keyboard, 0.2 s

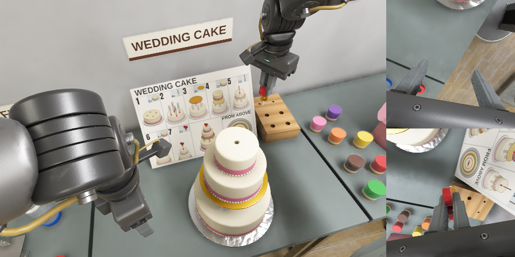R 174 409 492, 0 100 1, -65 -1 76, 9. L -138 421 161, 0 100 0, 48 0 -88, 71. Base. Camera 704, -6 75 66, 100 8 0

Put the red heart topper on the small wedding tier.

R> a20 r25 s35 e3 x9
